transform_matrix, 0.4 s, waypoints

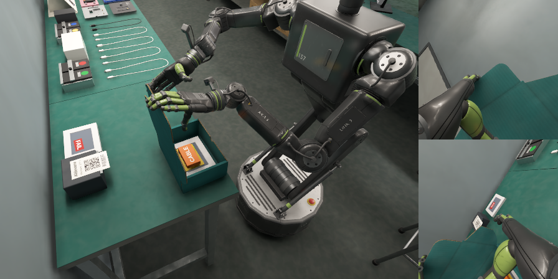R 569 -164 218, 56 81 -16, 70 -57 -43, 96, tips 15 -36 106, 21 130 107, 4 130 108, -13 131 105, -30 123 86. L 636 -4 235, 84 2 -55, -55 0 -84, 96, tips 15 36 106, 21 -131 106, 4 -130 108, -13 -131 104, -31 -124 85. Base. Camera 765 507 727, -31 -59 -75, -89 46 1
right matrix: 0.441 0.701 0.561 0.569 -0.131 -0.568 0.812 -0.164 0.888 -0.432 -0.158 0.218; gripper: 0.096; thumb: 0.015 -0.036 0.106; index: 0.021 0.130 0.107; middle: 0.004 0.130 0.108; ring: -0.013 0.131 0.105; little: -0.030 0.123 0.086
left matrix: 0.015 -0.550 0.835 0.636 -1.000 0.000 0.018 -0.004 -0.010 -0.835 -0.550 0.235; gripper: 0.096; thumb: 0.015 0.036 0.106; index: 0.021 -0.131 0.106; middle: 0.004 -0.130 0.108; ring: -0.013 -0.131 0.104; little: -0.031 -0.124 0.085
base: 0.000 0.000 0.000

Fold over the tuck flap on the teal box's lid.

right matrix: 0.440 0.701 0.561 0.567 -0.131 -0.568 0.813 -0.164 0.889 -0.431 -0.158 0.219; thumb: 0.015 -0.037 0.107; ring: -0.012 0.131 0.105; little: -0.031 0.125 0.083
left matrix: 0.015 -0.551 0.834 0.593 -1.000 0.000 0.018 -0.004 -0.010 -0.835 -0.551 0.207; index: 0.021 -0.128 0.108; middle: 0.004 -0.131 0.109; little: -0.031 -0.126 0.082
